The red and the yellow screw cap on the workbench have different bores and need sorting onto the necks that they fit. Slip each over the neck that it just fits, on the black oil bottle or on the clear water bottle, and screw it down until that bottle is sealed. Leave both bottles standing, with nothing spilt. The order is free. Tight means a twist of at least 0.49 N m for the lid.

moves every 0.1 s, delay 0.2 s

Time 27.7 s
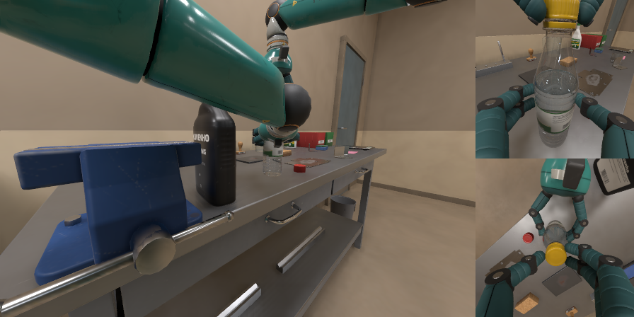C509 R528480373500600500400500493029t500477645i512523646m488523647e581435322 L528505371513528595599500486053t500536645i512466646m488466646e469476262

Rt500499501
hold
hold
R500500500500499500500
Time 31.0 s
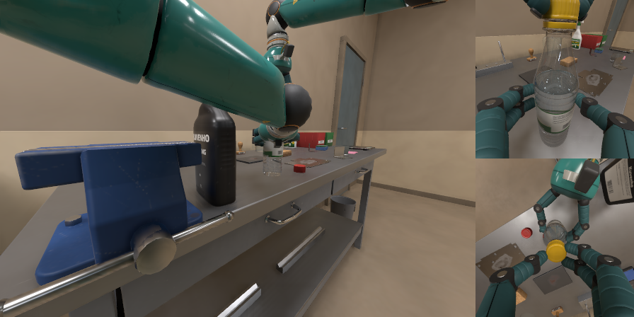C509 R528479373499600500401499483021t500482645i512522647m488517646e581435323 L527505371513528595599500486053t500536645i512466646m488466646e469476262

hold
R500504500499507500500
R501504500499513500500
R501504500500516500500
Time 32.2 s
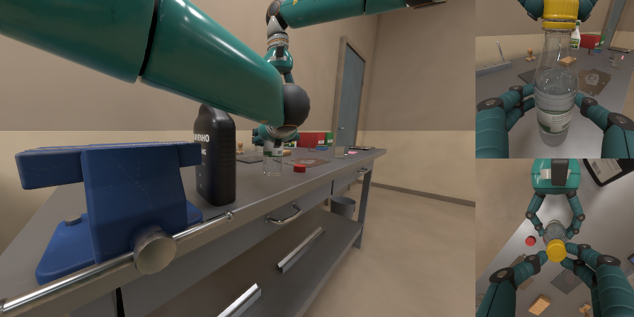C509 R528479373500600500400500509020t500482645i512522647m488516646e581435323 L528505370514528595599500485054t500536645i512465647m488465647e468476262

Rt500497500i500503500m500503500 Lt500503500i500497500m500497500
Rt500496500i500504500m500504500 Lt500503500i500497500m500497500
R501501500t500487500i500512499m500515500 Lt500512501i500488500m500488500
Rt500479500i500518499m500524500 Lt500521500i500481500m500481500
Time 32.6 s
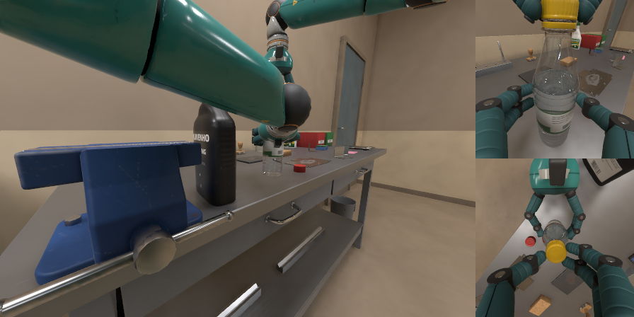C509 R528480373500600500401500510026t500478645i512525647m488518646e581435323 L527505371513528595599500486060t500540645i512462647m488462647e469476262

Ri500515499m500523500 Lt500519500i500479500m500479500
Ri500509500m500513500 Lt500514500
hold
hold
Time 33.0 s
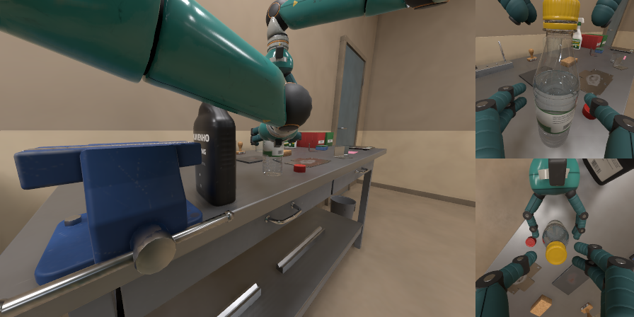C509 R528480373500600500401500511064t500460645i512540646m488540646e581435323 L527505371513528595599500487098t500559645i512443647m488443647e469476262

hold
Lt500499500
Lt500499500
L500500500
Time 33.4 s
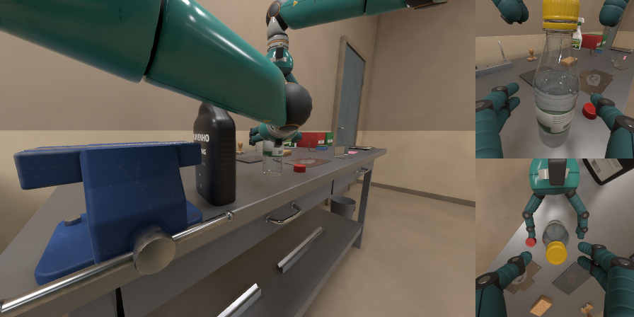C509 R528480373500600500401500511068t500457645i512542647m488542646e581435323 L527505371513528595599500487106t500562645i512439647m488439647e469476262

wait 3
R500496500 L500497498
R500490500500499500500 L499492495e493488502
R502480501500493500500e496492498 L498479489e487470503
R507474503500485500500e496490497 L496468483e481459502
R522475508500476500500 L496463479e479461499
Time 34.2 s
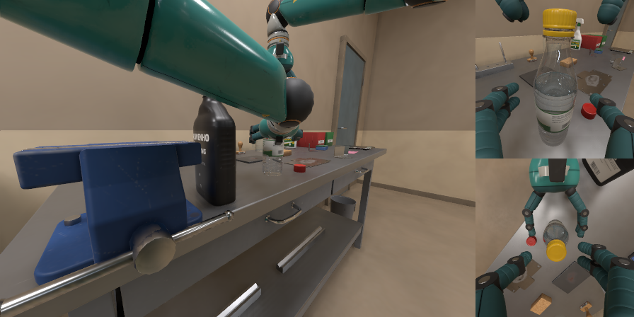C509 R529475373500600500400500507068t500457645i512542647m488542646e580434322 L527501368513527595599500487106t500562645i512439647m488439647e466470262

R538484514500470500500 L497465479
R546499517500466500500 L499473485
R544515517500465499500 L499483491
R532532513500465499500 L499492496
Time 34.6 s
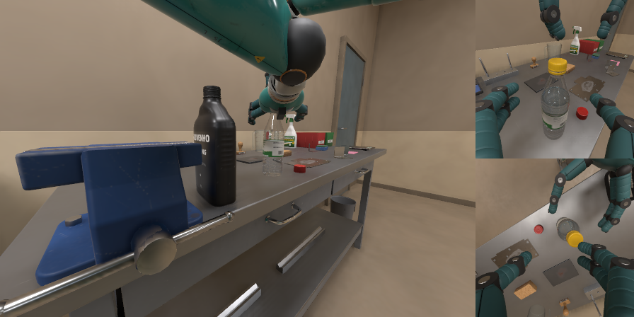C509 R542469378499600500406499466068t500457645i512542647m488542646e584434321 L526487360513527595599500487106t500562645i512439647m488439647e459457262

R520545508500465499500
R512552505501465499500
R508553503501465500500
R505552502500466500500
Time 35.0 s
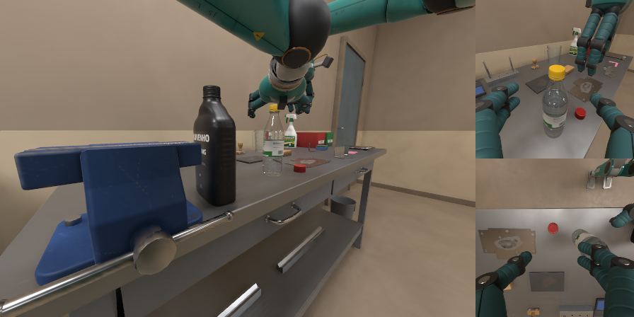C509 R552486382500600500435500424068t500457645i512542647m488542646e591441320 L526484359513528595599500487106t500562645i512439647m488439647e457455262

R504549501500466500500 L500500500
R502544501500465500500
R502537500500466500500
R500526500500472500500
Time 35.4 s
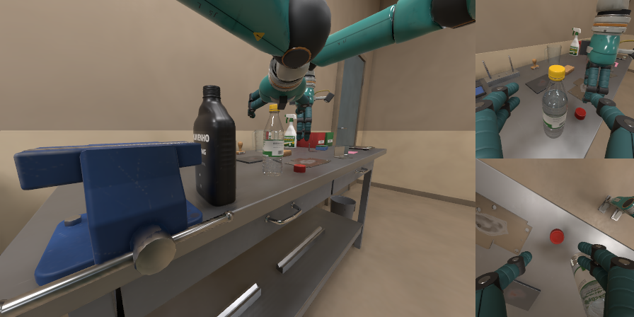C509 R554507383501600500481500402068t500457645i512542647m488542646e593445320 L526484359513528595599500487106t500562645i512439647m488439647e457455262

R500515500500480501500
R499507500500490501500
R500502500501497500500
hold
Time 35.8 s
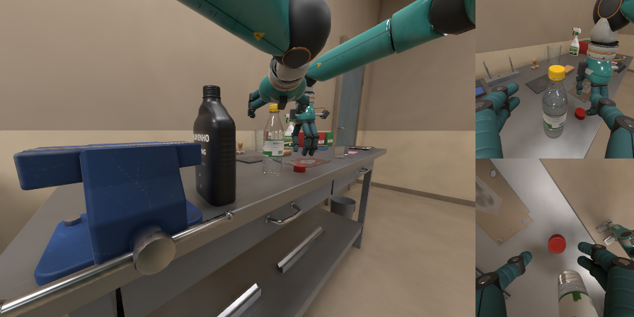C509 R554515383500600499511499401068t500457645i512542647m488542646e593447320 L526484359513528595599500487106t500562645i512439647m488439647e457455262

R500499500500500500500
hold
hold
R499505499t500505500i500496500m500496500
R498512498i500495500m500495500
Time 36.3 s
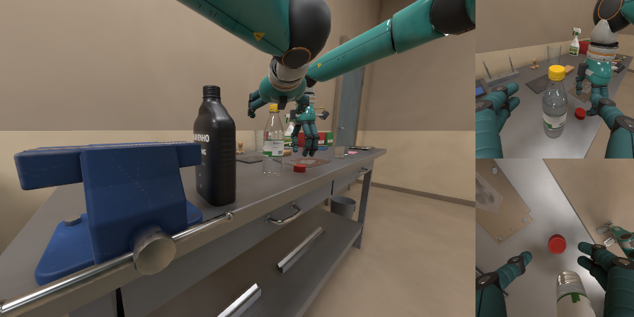C509 R554515383500600500512500401068t500457645i512542647m488542646e593447320 L526484359513528595599500487106t500562645i512439647m488439647e457455262

R496520498t500505500i500495500e497501502
R496525497t500505500i500495500m500495500e496501503
R497524498t500505500i500495500m500495500e496502503
R499519499t500505500i500495500e497502502
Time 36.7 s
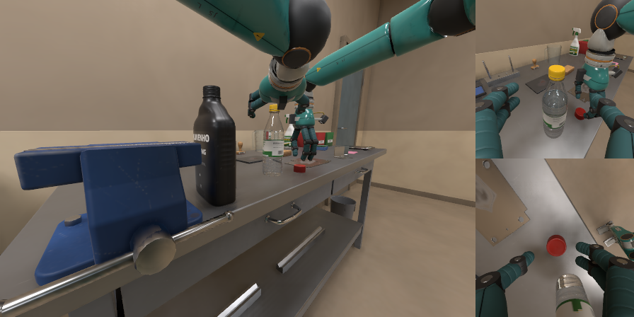C509 R553521382500600500512500401059t500462645i512538647m488538646e592447321 L526485359513528595599500487106t500562645i512439647m488439647e457455262

R500512500t500504500i500495500m500495500
R500507500t500504500i500495500m500495500
R500504500t500504500i500495500
Rt500504500i500495500m500496500
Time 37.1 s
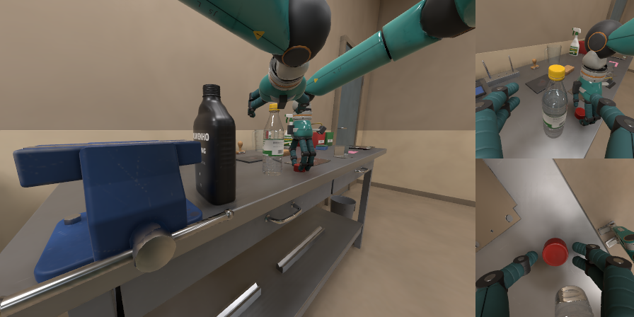C509 R552528382500600500512500401049t500467645i512533647m488533646e591447322 L526484359513528595599500486106t500562645i512439647m488439647e457455262

Rt500504500i500495500m500496500
Rt500504500i500495500m500496500
Rt500504500i500495500m500496500
Rt500504500i500495500m500496500
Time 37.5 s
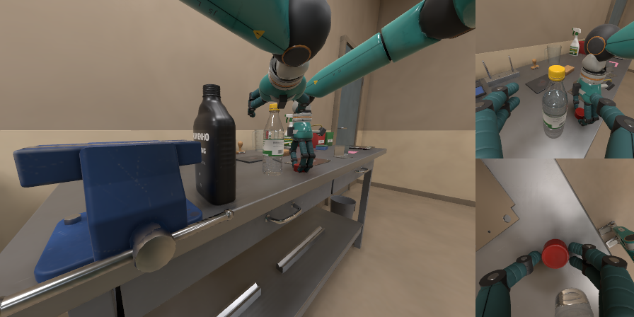C509 R552529382500600500512500401039t500472645i512527647m488528646e591447322 L526484359513528595599500487106t500562645i512439647m488439647e457455262

Rt500499500i500500499m500496500
Rm500496500
Ri500500499m500496500
Rm500496500
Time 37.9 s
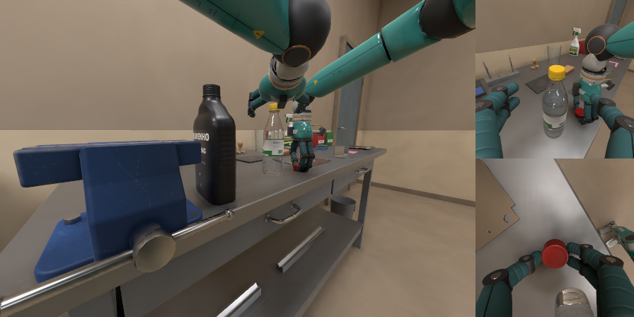C509 R552528382500600500512500401035t500473645i512525647m488524646e591447322 L526484359513528595599500487106t500562645i512439647m488439647e457455262

Ri500501500m500501500
Rt500508498i500496499m500496499
Rt500512497i500492498m500493498
hold
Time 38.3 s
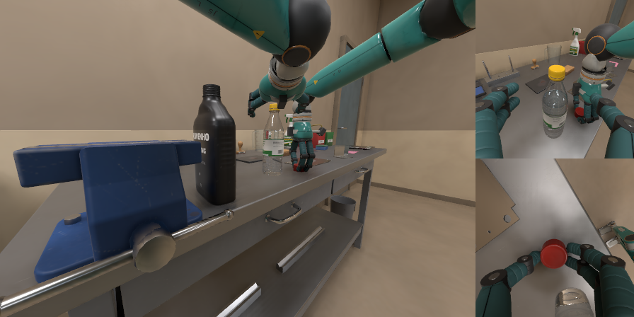C509 R552528382500600500512500401036t500471645i512526646m488522646e591447322 L526484359513528595599500487106t500562645i512439647m488439647e457455262

Rt500510497i500491498m500490497
Rt500512496i500489497m500489496
Rt500515495i500488497m500487496
Ri500488497
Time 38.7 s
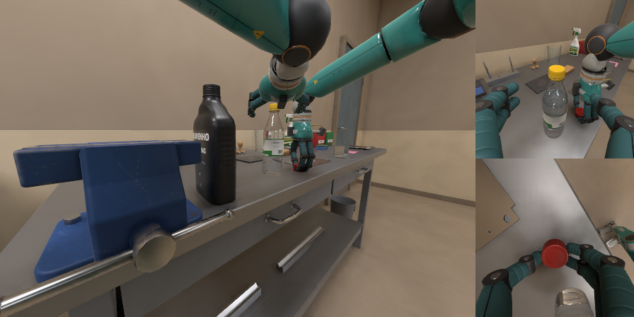C509 R552528382500600500512500401031t500474645i512524646m488521646e591447322 L526484359513528595599500487106t500562645i512439647m488439647e457455262

Rt500516495i500487497m500487496
R500499500t500517494 Lt500498500i500502500m500502500
R500495500t500518494i500486496m500487496 L500503495499498500500t500496501
R500490499500498500500m500486496 L500507488499496500500t500498500
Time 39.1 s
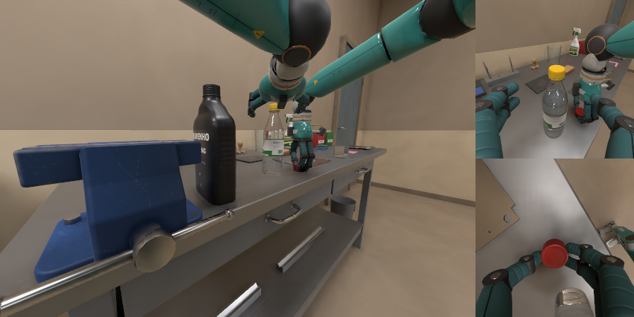C509 R552528382500600500512500401030t500474645i512524646m488520646e591447322 L526484359513528595599500487106t500562645i512439647m488439647e457455262

R501480497500490500500 L500513477497492500500t500496501i500502501m500503501
R503472492500479500500 L499520468496488499500t500502500i500499500m500499500
R506468481500466500500t500519493i500485495m500486495 L500524461495486499500t500498500i500503500m500503500e512500500
R509468470500457500500m500485495 L500527457494484500500t500494500i500506500m500505500e520492498
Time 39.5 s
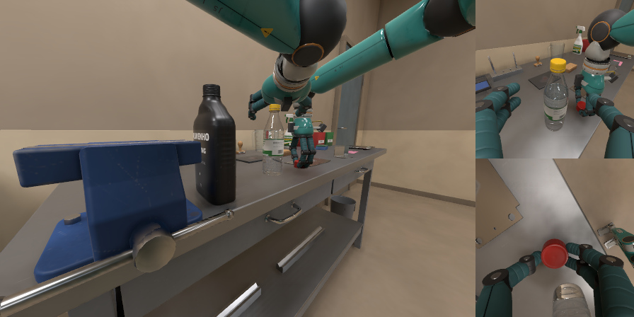C509 R553522381500600500522500402030t500475645i512524646m488520646e594446320 L525488352505531595600500495100t500559646i512441647m488441647e458455262

R508468463500452500500t500521493i500484495 L499525458495484500500t500492501i500507501m500507501e522493498
R505470460499451499500t500522492i500482494m500483494 L500523463495486500500t500503500i500498500m500498500
R494469463499451499500 L499517474496490500500t500506499
R482467467499451500500 L499510484497493500500i500495499m500495499
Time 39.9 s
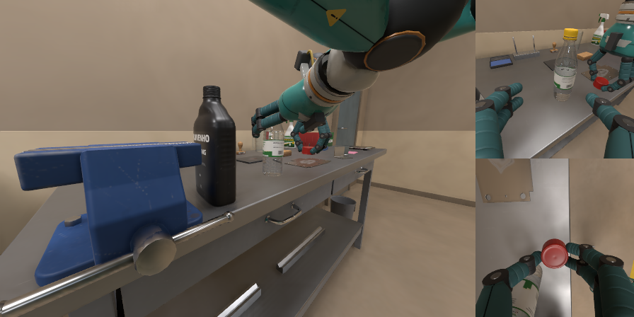C509 R556509368500600501576501435030t500475645i512524646m488520646e606448310 L525500334485538591599499516090t500553646i512446648m488446647e466455261

R471468472499451500500 L499505492
R465470477499451500500
R460472482499451499500
R458472485499451500500
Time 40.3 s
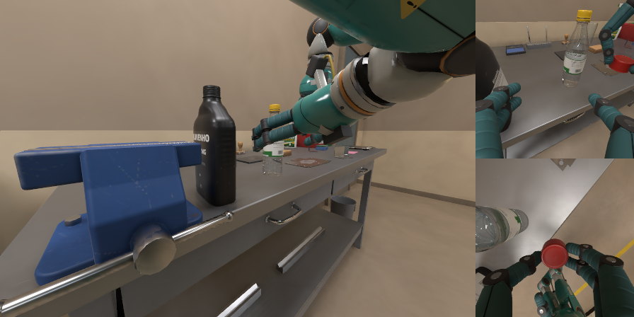C509 R548495354500600501600500502030t500475645i512524646m488520646e606447310 L524504328478541589597500524102t500560645i512441647m488441647e468456261

R456473486500451500500
R456474487500451500500e468481516
R456475488500451500500e466479514
R455475489500451500500e465479512
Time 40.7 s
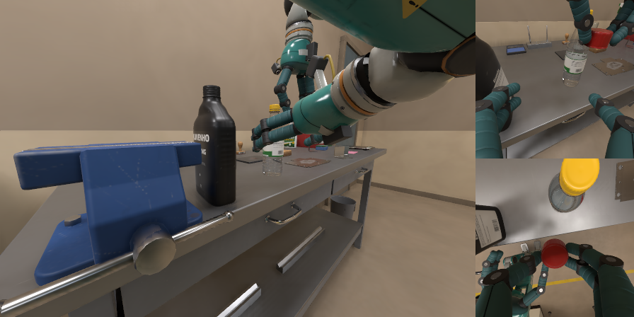C509 R530483348500600501573499568030t500475645i512524646m488520646e594440317 L524504328477541588597500525102t500560645i512441647m488441647e468456261

R455476488499451500500e463481511
R456476487500451500500
R456478485500452500500
R456482481500452500500
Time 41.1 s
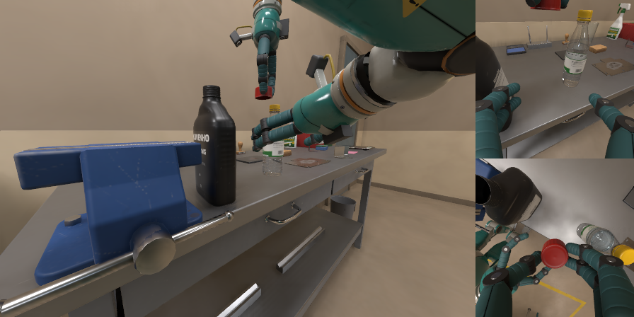C509 R511473343500600500510500600030t500475645i512524646m488520646e578432322 L524504328477541588597500525102t500560645i512441647m488441647e468456261

R459489478500451501500e466490504
R466495478500452501500e472492502
R476498483500461500500e479495501 L501500500
R486500489500472500500
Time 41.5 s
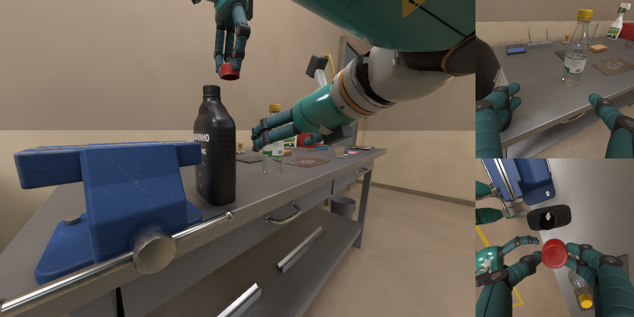C509 R493466335500600500442500581030t500475645i512524646m488520646e563427324 L524503328477541588597500525102t500560645i512441647m488441647e468456261

R494500495500485500500
hold
hold
R500503500
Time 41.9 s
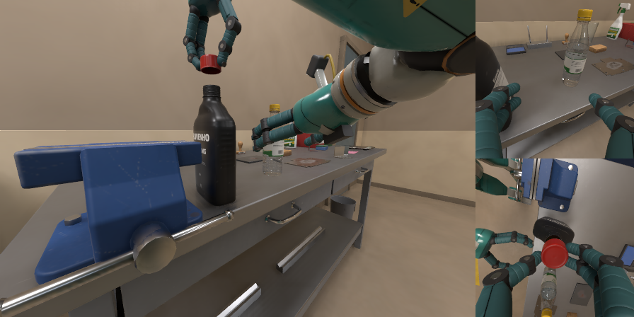C509 R487466331500600500417500556030t500475645i512524646m488520646e559427325 L524503328477541588597500525102t500560645i512441647m488441647e468456261

R500506500
R501510500
R502513499
R501512499
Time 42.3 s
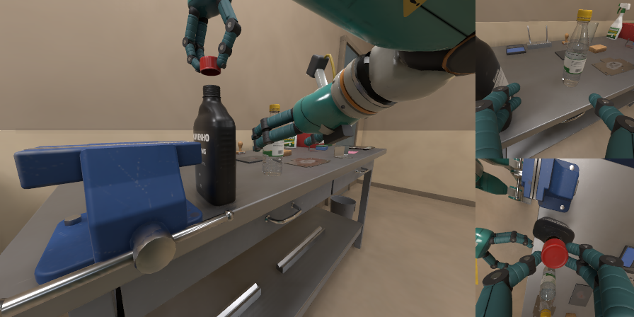C509 R487467330500600500417500556030t500475645i512524646m488520646e560428325 L524503328478541588597500524102t500560645i512441647m488441647e468456261

R500510500
R500508500
R500507500
R500505500
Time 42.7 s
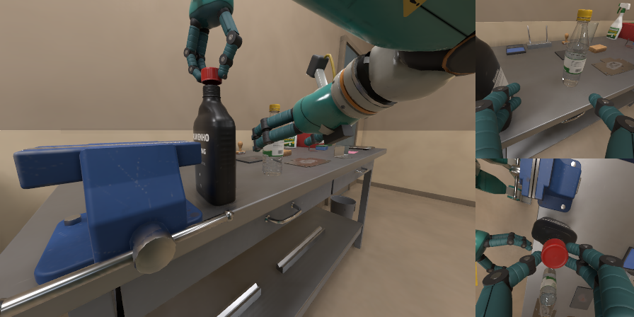C509 R488472330500600500418500557030t500475645i512524646m488520646e561429326 L524503328478541588597500524102t500560645i512441647m488441647e468456261

R500503500
hold
hold
R500503500
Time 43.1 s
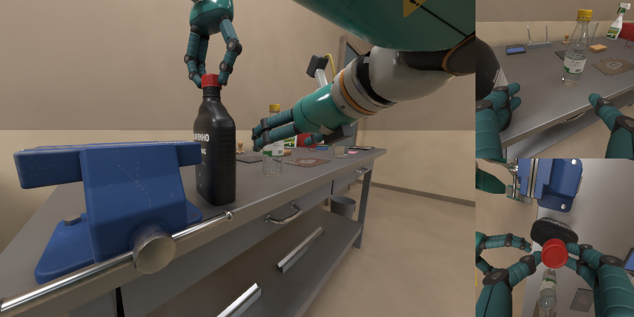C509 R488474330500600500418500557030t500475645i512524646m488520646e561430326 L524503328478541588597500524102t500560645i512441647m488441647e468456261

R500505500
R500506500
R500506500
R500506500
